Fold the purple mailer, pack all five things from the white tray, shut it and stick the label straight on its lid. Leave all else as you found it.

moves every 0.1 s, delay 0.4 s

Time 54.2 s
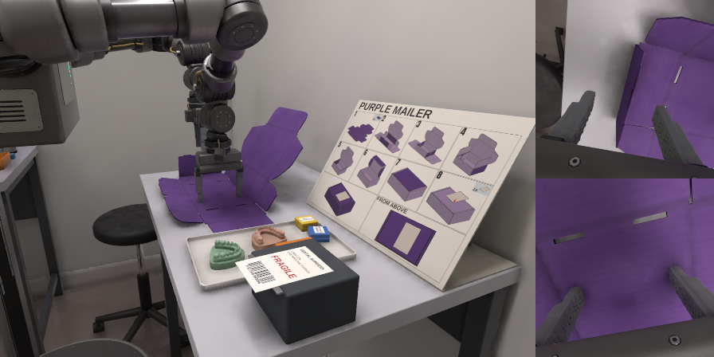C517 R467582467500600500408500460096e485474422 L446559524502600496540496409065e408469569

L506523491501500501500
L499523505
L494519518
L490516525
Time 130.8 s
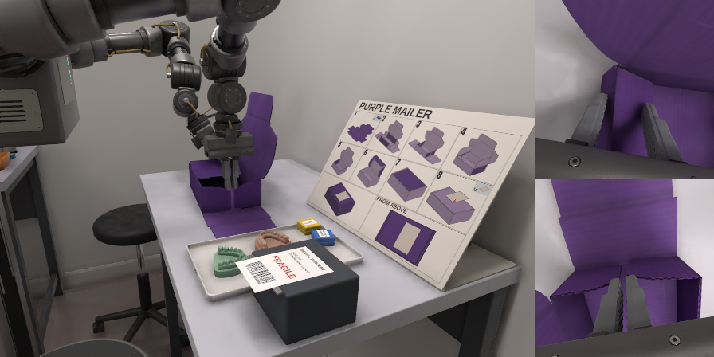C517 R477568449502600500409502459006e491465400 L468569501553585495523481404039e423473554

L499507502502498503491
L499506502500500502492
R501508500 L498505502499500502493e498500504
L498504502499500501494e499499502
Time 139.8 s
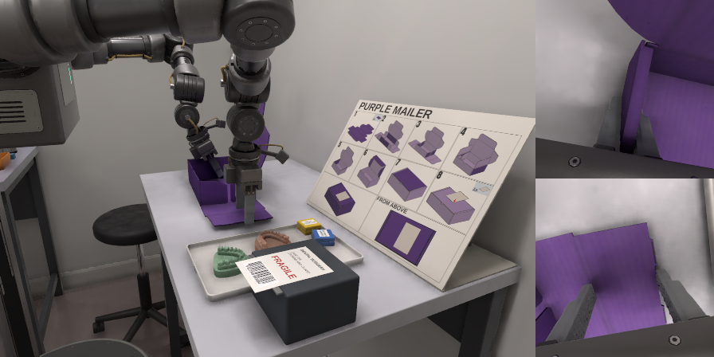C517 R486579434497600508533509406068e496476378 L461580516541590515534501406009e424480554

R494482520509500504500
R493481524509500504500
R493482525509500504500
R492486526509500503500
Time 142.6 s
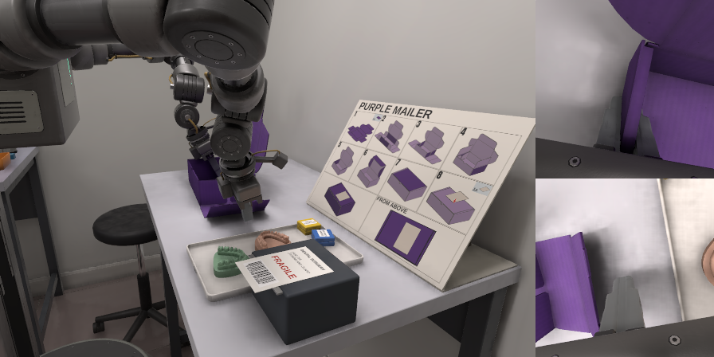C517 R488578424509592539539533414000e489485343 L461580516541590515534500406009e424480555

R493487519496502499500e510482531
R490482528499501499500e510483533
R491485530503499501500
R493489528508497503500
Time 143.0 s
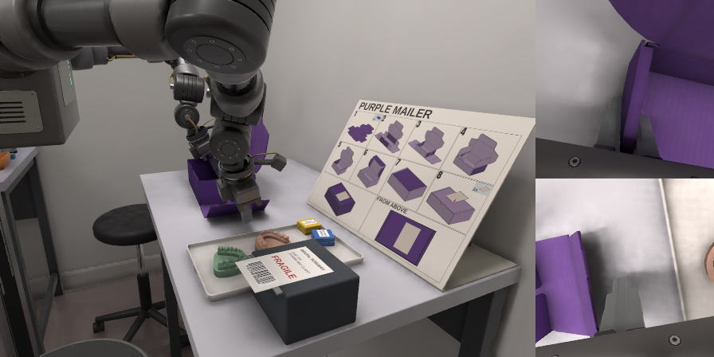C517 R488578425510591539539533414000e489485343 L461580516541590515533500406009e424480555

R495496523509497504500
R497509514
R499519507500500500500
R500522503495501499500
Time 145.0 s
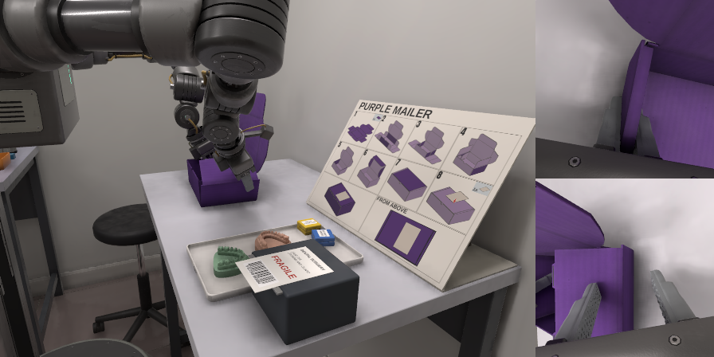C517 R484563456516575564550550429057e494487356 L461580516541590515534500406009e424480554

R498518501484509494482
R500520497484510494500
R497521499485509496482
R498521498485509497500
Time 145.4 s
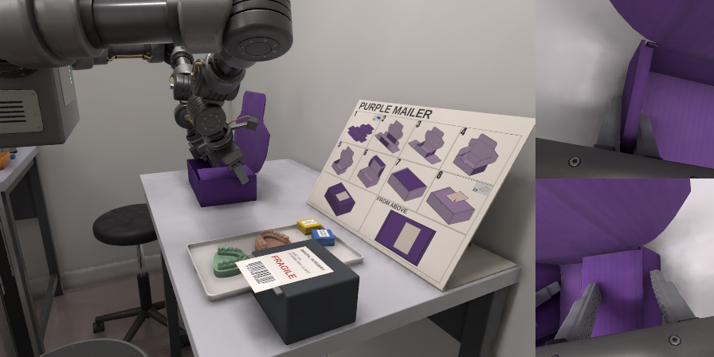C517 R480565468528580553549536420057e496480386 L461580516541590515534500406009e424480554

R497518499489507498490
R499515498492505499490
R499512498495503500490
R499511497496502502490
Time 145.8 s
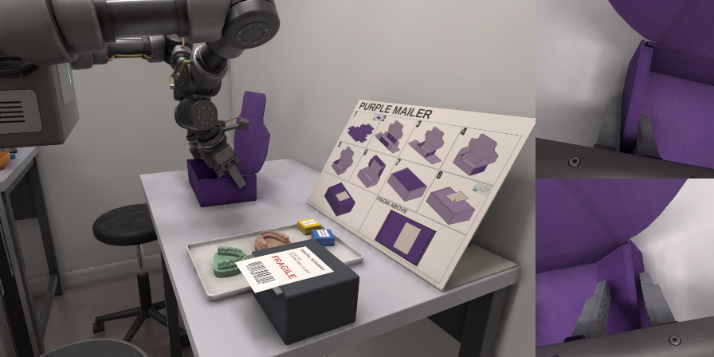C517 R481570466541586531540514410028e490474411 L461580516541590516534501406009e424480554

R500511496498501502490
R500511495
R500510494497501502500 L502515501
R500510495496501502491
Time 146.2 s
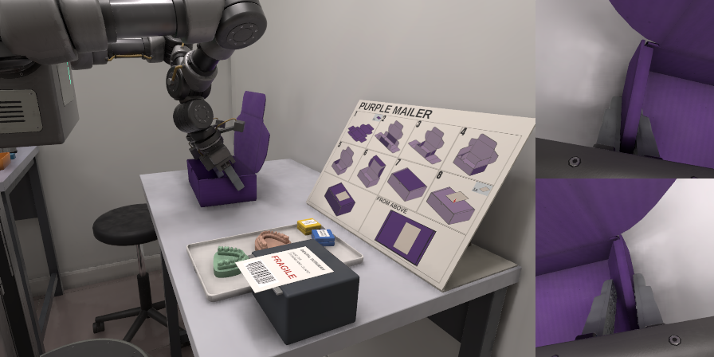C517 R481572465547586519534502406020e485474422 L461580516541590515534500406009e424480554

R500510495496501502491
R500510495496501502491
hold
hold
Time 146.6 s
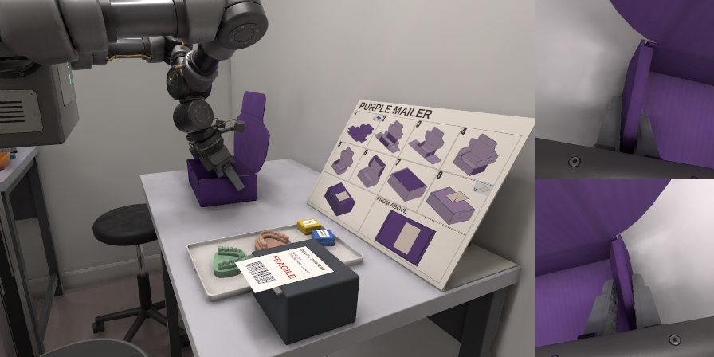C517 R481572464547586519534503406018e485474421 L461580516541590515534500406009e424480554

R500510496
R500511497496501502515
R499513498496501501505
R499514499
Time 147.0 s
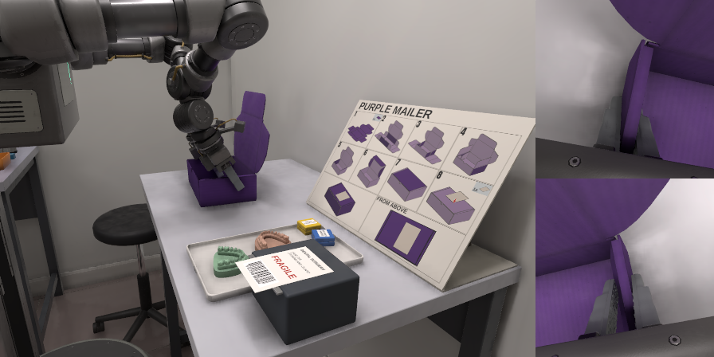C517 R481572464547586520534503406017e486474421 L461580516541590515534500406009e424480554

hold
R503503500498500501471
R503501498498500501500
R503501498
R502501501
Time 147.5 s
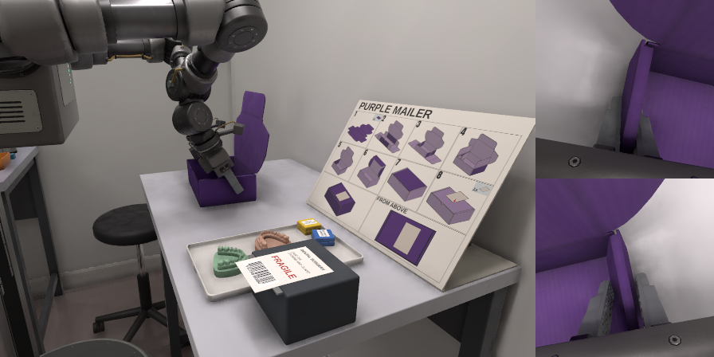C517 R480575464546587518533502406029e485476422 L461580516541590515534500406009e424480554

R502500501e498494502
R502499501e499493500
R502498501e500496499
hold
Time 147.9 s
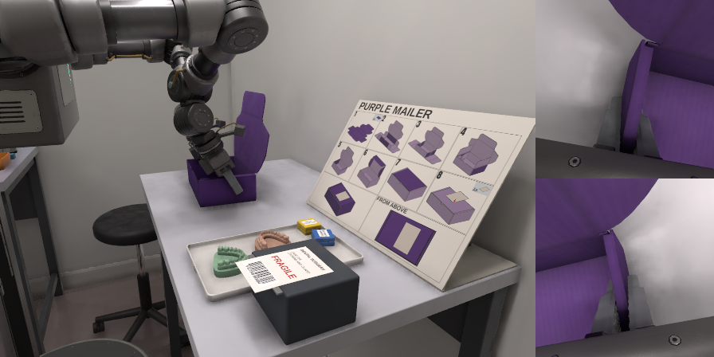C517 R480575463546587517533501406009e485476422 L461580516541590515534501406009e424480554

hold
hold
R502507501501500501508
R502512500
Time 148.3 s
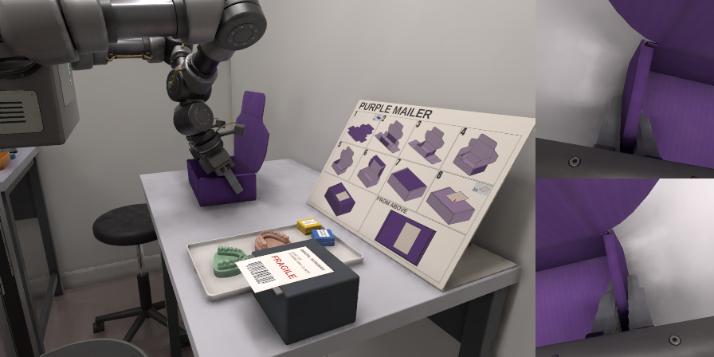C517 R480574463546587516533500406009e484474423 L461580516541590515534500406009e424480555

R501516500
R501518500
R501519500
R502519500
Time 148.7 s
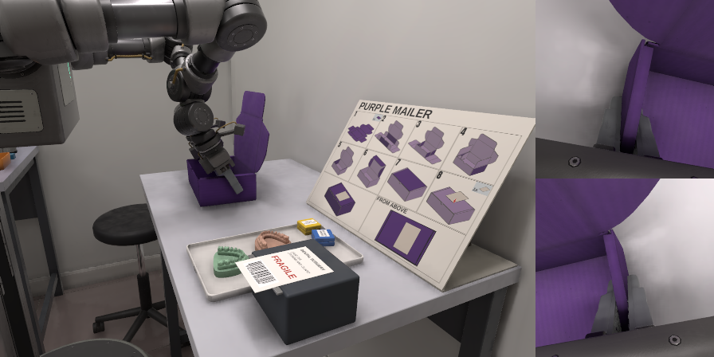C517 R480575463546587516534500406009e485475423 L461580516541590515534500406009e424480555

R502519500
R503520500
R503519501
R504517501
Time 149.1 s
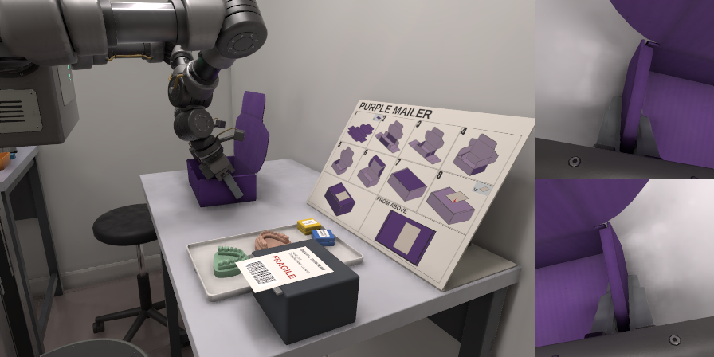C517 R480578463545587517534500406010e485478422 L461580516541590515534500406009e424480554

hold
hold
R505507501502501495519 L502506502502500494519
R505499501 L502499502
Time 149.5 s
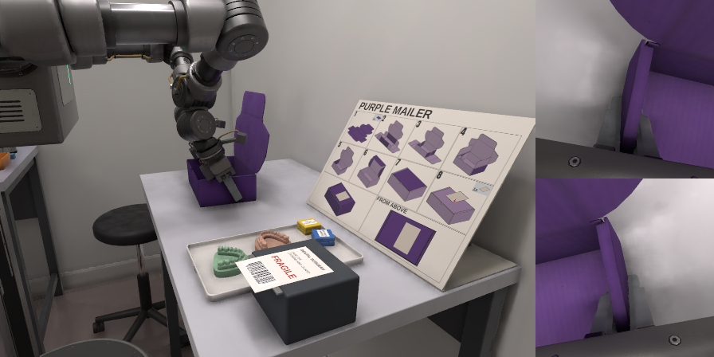C517 R480579463542589515534500406010e486479420 L461580516541590515534500406009e424480554

R505495501 L502495502
R503491501 L501491501
R494480498 L494479497
R488465495500500498540e489462510 L487467495500500498516
R491458487500500499540e491454501 L487464496495496501500
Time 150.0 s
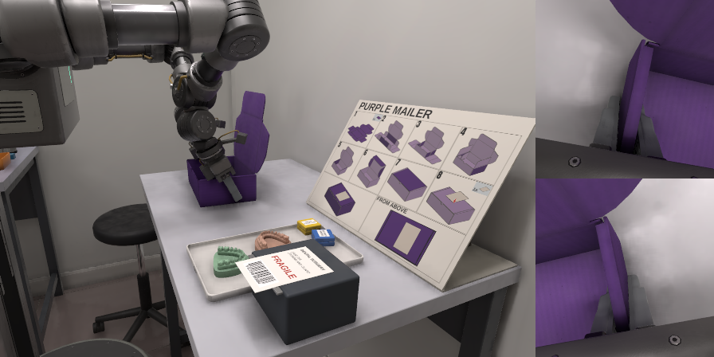C517 R480579463542590515534500406011e486479421 L461580516541590515534500406020e424480554

R499461478500500500537e498456484 L491471500490490505500
R508469468499498500500 L495478503487486508500
R513477461498494501500 L498480504486486509500
R515485455497488502500 L498479505486486509500
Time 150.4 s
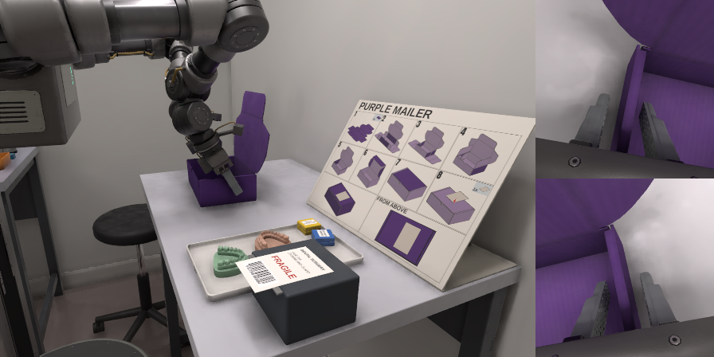C517 R479572462545588516533501406043e484472423 L459572515545588516534500406042e424474553

R515488453496484503500 L497479506485486508500
R515492451495481504500 L495479507485486508500e474488520
R516493452495480504500 L496480508486486508500
R516496452495479504500 L496480508486486509500
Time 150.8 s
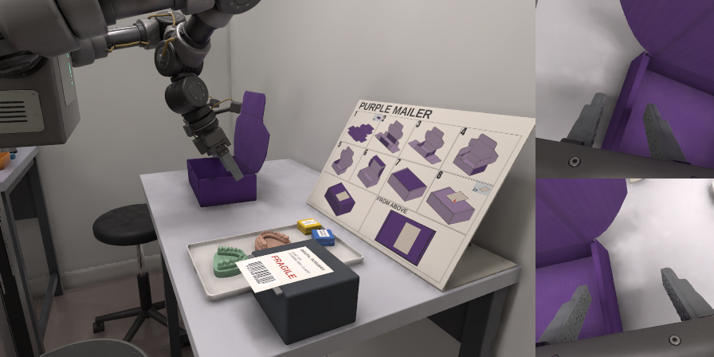C517 R480559452545588517536499407080e485458413 L456562516535593509548490413044e417465559

R516497451495479503500 L497481509486486509500
R515499451495479503500e485514414 L496481510486487508500
R513500452494480503500e480511422 L496481511486487508500
R511502453494480504500e477514432 L496481512485486508500
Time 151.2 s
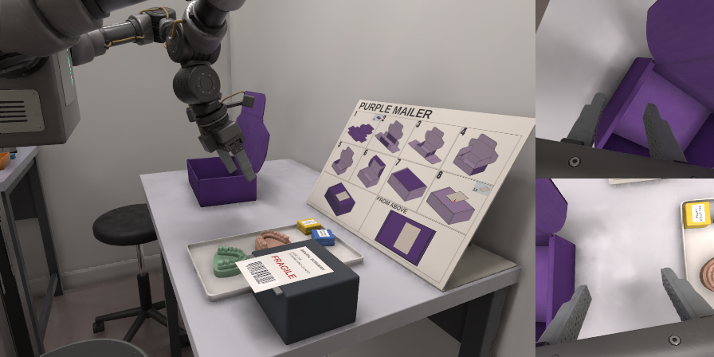C517 R485555434536591521557497418080e492458380 L455554518525597496565480426044e408460567

R509504453495479504500e474515440 L496482513485486509500
R506507454495479504500 L497482513486486508500
R502510456495479503500 L498483512486487508500
R497513460494480503500 L500482512486486508500
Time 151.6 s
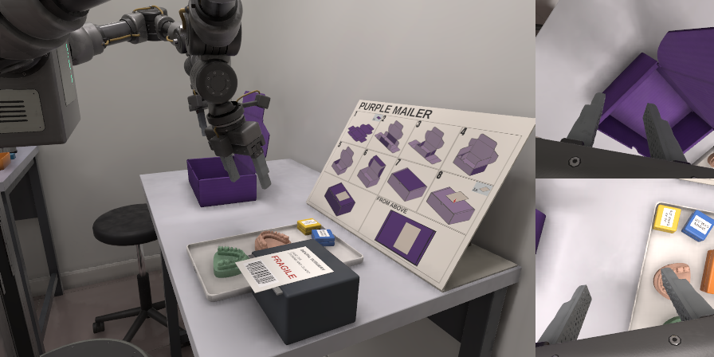C517 R491554415526594524577495436080e487463346 L453546522516597482579476443044e399459573

R493516464494480503500e484520473 L503483512486486509500
R488519469494480504500 L507483511486486509500
R485521474495480504500 L510484509486487508500
R482521481495479504500 L514484507486487508500
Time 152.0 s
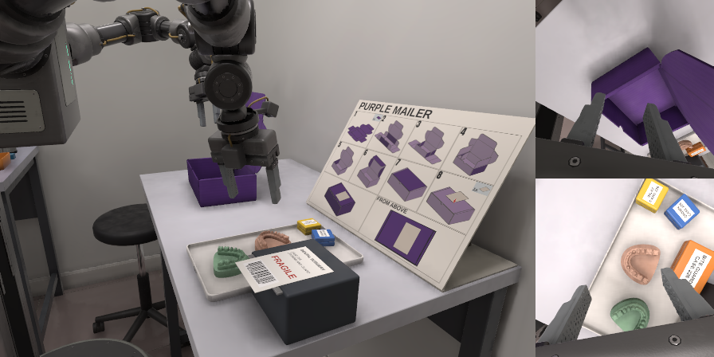C517 R494557398515596523591495460080e478469325 L452539527510594466590477463044e391460578

R482519487495481503500 L516486505486486508500
R488513493496487502500 L518489504486486508500
L519491503485486508500
R499501500 L521491502485487508500
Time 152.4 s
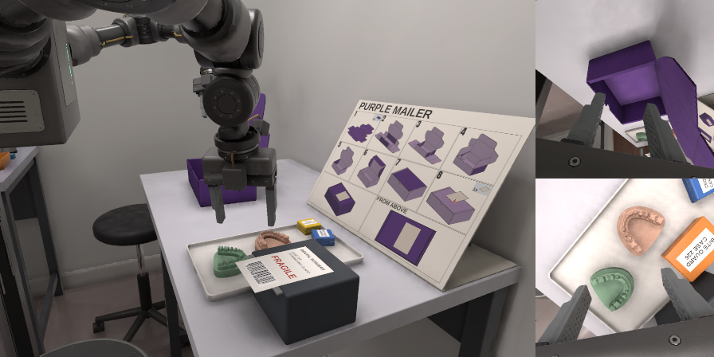C517 R490563385505598519599498485080e472475317 L455533531508587451597483485044e388462581

L521492500485486508500
L521494499486486508500
L521495499486486508500
L522495498486486508500
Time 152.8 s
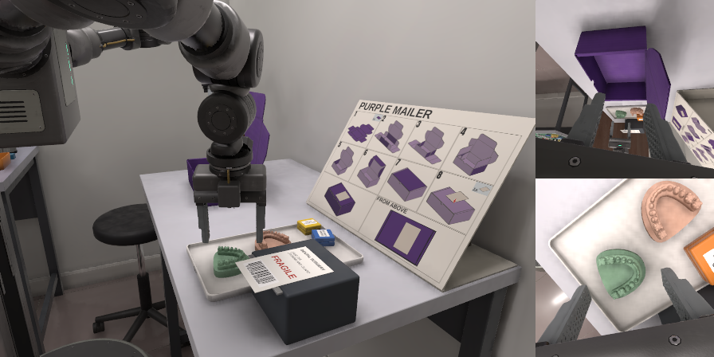C517 R485568382499599514600501504080e473477317 L461528533509577437600492505044e390466580

L521496498487487508500
L514498498491491505500
hold
hold
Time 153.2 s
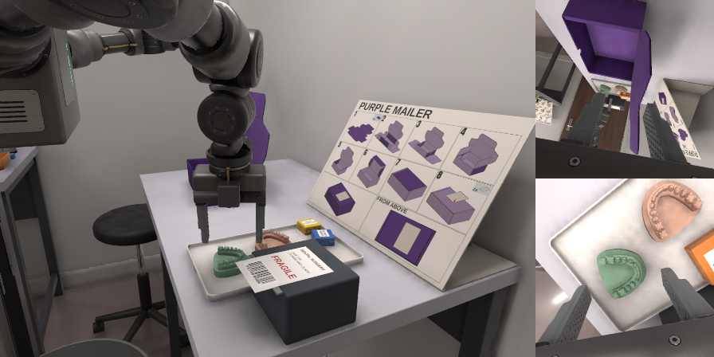C517 R485568382499599514600501504080e473477317 L469525532514565425597506523044e393472580

hold
hold
hold
hold
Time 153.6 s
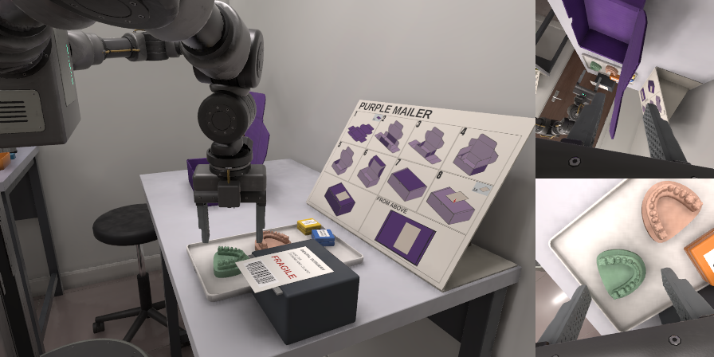C517 R485568382499599514600501504080e473477317 L475524532519557420593517534044e395477580

R499501499 L499500500
hold
hold
hold
R498510501500501500494
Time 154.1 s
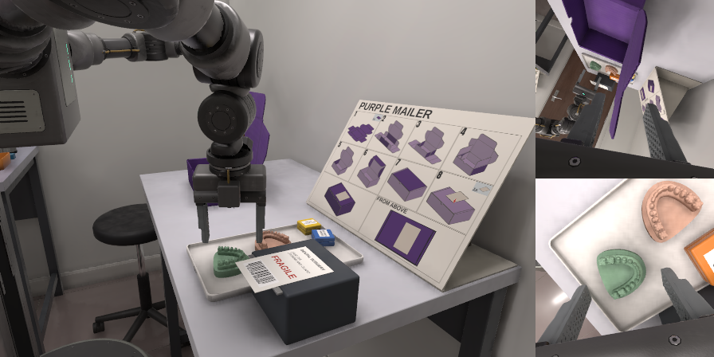C517 R485568382499599514600501504080e473477317 L475524532519557420593517534044e395477580

R497520502
R497525501500501500500
R499522500e502515500
R499517500
R499513500
